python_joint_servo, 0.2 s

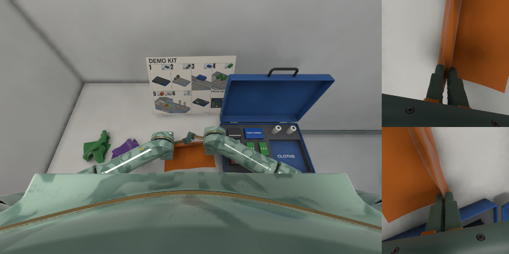R joints 14 18 -58 96 31 -93 -3, 344 -84 66, 32 -1 -95, 95 0 32, 2. L joints 12 22 -60 101 32 -93 -1, 323 97 69, 32 1 -95, -95 0 -32, 8. Torso joints 517. Base. Head 0 63. Camera 84 0 734, 45 0 -89, 0 -100 0
right.servo_j([0.242, 0.313, -1.009, 1.669, 0.548, -1.621, -0.059])
right.gripper.move(0.002)
left.servo_j([0.216, 0.383, -1.041, 1.755, 0.557, -1.630, -0.017])
left.gripper.move(0.008)
torso.move(0.517)
base.move(0.000, 0.000, 0.000)
head.move(-0.001, 1.100)

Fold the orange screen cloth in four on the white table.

right.servo_j([0.201, 0.335, -1.045, 1.690, 0.439, -1.563, -0.023])
right.gripper.move(0.000)
left.servo_j([0.170, 0.403, -1.086, 1.771, 0.432, -1.565, 0.017])
left.gripper.move(0.005)
base.move(0.000, 0.000, -0.001)
